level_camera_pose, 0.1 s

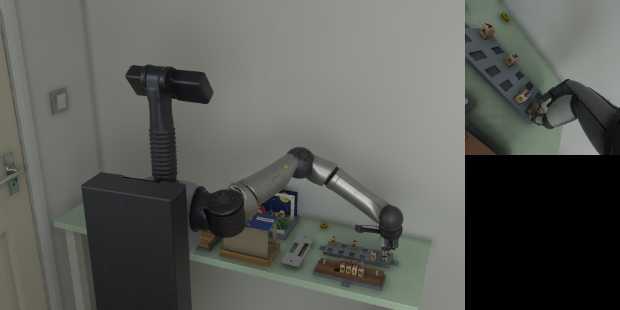R 457 881 1407, 0 100 0, 41 0 91, 11, tips 12 22 105, 12 56 106, 6 36 62, -8 34 56. Base. Camera 917, 0 36 93, 100 1 0
R614720602500600500541500591011t500500500i500500500m500500500r500500500 B500500500

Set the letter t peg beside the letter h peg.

R614720602500600500541500591003t500506500i501494500
